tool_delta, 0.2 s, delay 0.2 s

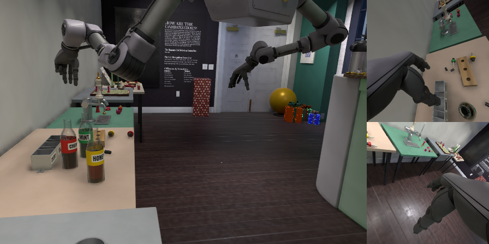R 306 148 1445, 0 100 0, -63 0 78, 96, tips 15 -12 123, 26 105 124, 5 106 125, -16 106 122, -40 102 103. L -460 115 1114, 0 100 0, 64 0 -77, 82, tips 15 2 124, 25 -93 127, 5 -96 125, -11 -40 66, -27 -37 60. Base. Camera 1188, 1 24 97, 100 -3 0

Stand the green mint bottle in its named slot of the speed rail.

R500499500 L517568574499500499476t500488500i499510498m500515500r500500500l500500500 B500500500
